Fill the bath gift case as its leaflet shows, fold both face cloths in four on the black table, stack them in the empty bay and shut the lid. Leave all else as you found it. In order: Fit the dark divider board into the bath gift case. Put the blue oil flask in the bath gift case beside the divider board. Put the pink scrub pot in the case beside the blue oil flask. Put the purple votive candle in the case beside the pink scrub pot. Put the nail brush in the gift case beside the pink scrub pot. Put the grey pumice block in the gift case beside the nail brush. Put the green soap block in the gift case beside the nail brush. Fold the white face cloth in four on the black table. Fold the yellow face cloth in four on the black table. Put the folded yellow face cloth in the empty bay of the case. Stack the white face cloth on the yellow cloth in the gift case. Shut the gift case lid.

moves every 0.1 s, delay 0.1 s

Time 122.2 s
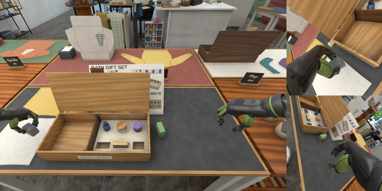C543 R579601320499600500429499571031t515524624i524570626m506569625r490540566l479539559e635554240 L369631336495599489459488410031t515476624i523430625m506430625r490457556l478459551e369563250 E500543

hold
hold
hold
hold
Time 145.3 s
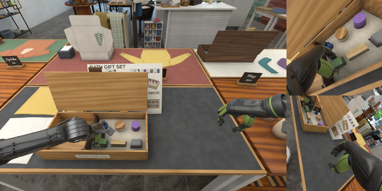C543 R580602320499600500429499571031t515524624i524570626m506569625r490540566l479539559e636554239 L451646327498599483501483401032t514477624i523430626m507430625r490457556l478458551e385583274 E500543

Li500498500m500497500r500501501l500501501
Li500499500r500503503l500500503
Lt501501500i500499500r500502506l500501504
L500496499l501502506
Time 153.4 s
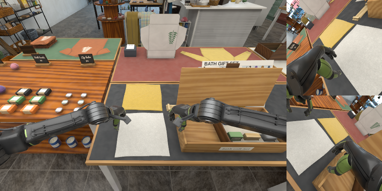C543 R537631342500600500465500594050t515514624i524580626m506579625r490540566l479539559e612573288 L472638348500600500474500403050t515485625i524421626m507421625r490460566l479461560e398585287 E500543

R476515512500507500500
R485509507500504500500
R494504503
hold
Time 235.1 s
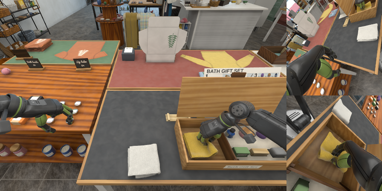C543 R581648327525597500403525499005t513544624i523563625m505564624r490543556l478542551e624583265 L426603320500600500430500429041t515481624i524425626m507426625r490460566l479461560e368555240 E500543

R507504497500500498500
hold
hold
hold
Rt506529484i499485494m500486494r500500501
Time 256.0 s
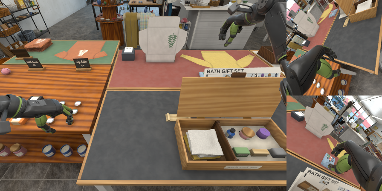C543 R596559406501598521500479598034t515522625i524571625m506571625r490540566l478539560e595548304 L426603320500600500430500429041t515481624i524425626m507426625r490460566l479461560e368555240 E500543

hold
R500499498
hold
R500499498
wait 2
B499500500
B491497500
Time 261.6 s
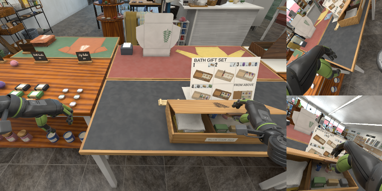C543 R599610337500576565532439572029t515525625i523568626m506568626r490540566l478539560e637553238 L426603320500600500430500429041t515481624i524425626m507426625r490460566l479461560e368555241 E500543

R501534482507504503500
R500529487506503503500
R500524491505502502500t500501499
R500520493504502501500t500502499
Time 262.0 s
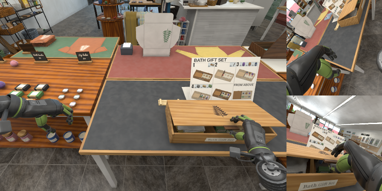C543 R599623332500570572538434565029t515525625i523568626m506568626r490540566l478539560e636564238 L426603320500600500430500429041t515481624i524425626m507426625r490460566l479461560e368555241 E500543

R500515495503501501500
R500511497502501502500
R500509498501501501500
R501508498501501500500
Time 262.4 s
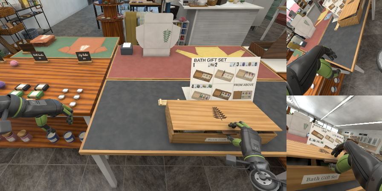C543 R599629330500567574540432562028t515525624i523568626m506568626r490540566l478539560e635570238 L426603320500600500430500429041t515481624i524425626m507426625r490460566l479461560e368555241 E500543

R501507499501501501500
R500505499501501501500
R500504499
R500504499501500500500
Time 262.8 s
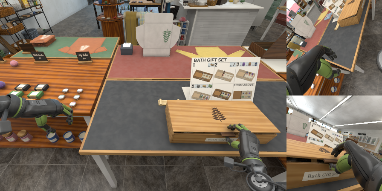C543 R599632330501566575541432560028t515525624i523568626m506568626r490540566l478539560e634573238 L426603320500600500430500429041t515481624i524425626m507426625r490460566l479461560e368555241 E500543

R500503499t501501501
R500502499501500500500
R500502499
R500503499t501502500e500501503
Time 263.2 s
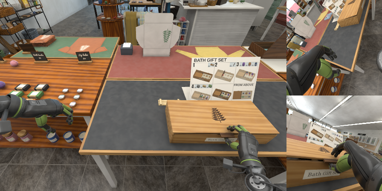C543 R599633330501565576541431559029t515524625i523568626m506568626r490540566l478539560e634575238 L426603320500600500430500429041t515481624i524425626m507426625r490460566l479461560e368555241 E500543

R500503500501501501500
R500502500
R500502499t501503499
hold
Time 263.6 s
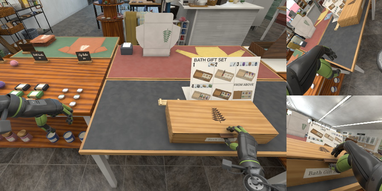C543 R599635330501565576542431558028t515525625i523568626m506568626r490540566l478539560e633576238 L426602320500600500430500429041t515481624i524425626m507426625r490460566l479461560e368555241 E500543

R500501499
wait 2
R500499500
Rt500501500
Rt500500499
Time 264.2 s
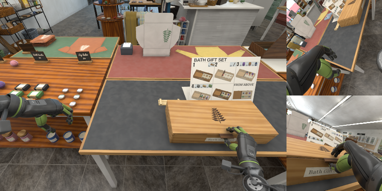C543 R599635330501565576542431558027t515526624i523568626m506568626r490540566l478539560e633576238 L426603320500600500430500429041t515481624i524425626m507426625r490460566l479461560e368555241 E500543

R501499499t500494500i500505500m500505500
R501499497t500481500i500516500m500516500
R500499494t500481500
R499499489t500488500
R499498484t500497500
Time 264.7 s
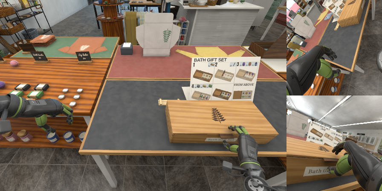C543 R599635327501565576542431558060t515508624i524583626m506583626r490540566l478539560e634575238 L426603320500600500430500429041t515481624i524425626m507426625r490460566l479461560e368555241 E500543

R499494481498500500500
R500486483495500500500
R501473491490500500500
R501461500486500500500
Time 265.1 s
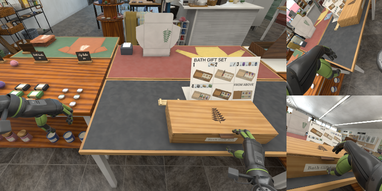C543 R599629321501570571543436564060t515509624i523584626m506584626r490540566l478539560e636563238 L426603320500600500430500429041t515481624i524425626m507426625r490460566l479461560e368555241 E500543

R500455504484500500500
R499455504484500500500
R499457504484500500500
R499462503486500500500
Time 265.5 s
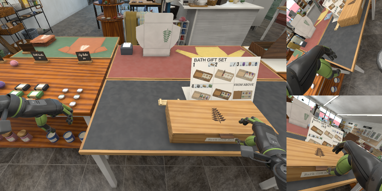C543 R599611322501585552543452577060t515509624i523584626m506584626r490540566l478539560e635537237 L426603320500600500430500429041t515481624i524425626m507426625r490460566l479461560e368555241 E500543

R500472501490500501500
R500482501493500501500
R500491501
hold
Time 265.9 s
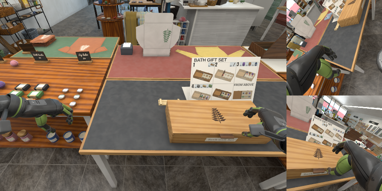C543 R599602323500591542543462582060t515509624i523584626m506584626r490540566l478539560e632526235 L426603320500600500430500429041t515481624i524425626m507426625r490460566l479461560e368555241 E500543

hold
hold
hold
hold
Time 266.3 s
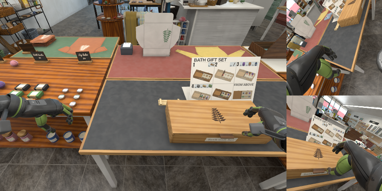C543 R599602323500591542543462582060t515509624i523584626m506584626r490540566l478539560e632526235 L426603320500600500430500429041t515481624i524425626m507426625r490460566l479461560e368555241 E500543

hold
hold
hold
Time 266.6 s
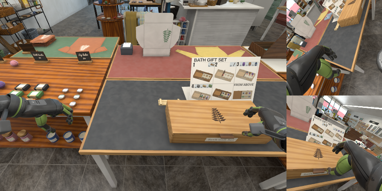C543 R599602323500591542543462582060t515509624i523584626m506584626r490540566l478539560e632526235 L426603320500600500430500429041t515481624i524425626m507426625r490460566l479461560e368555241 E500543

hold
R500499499
done
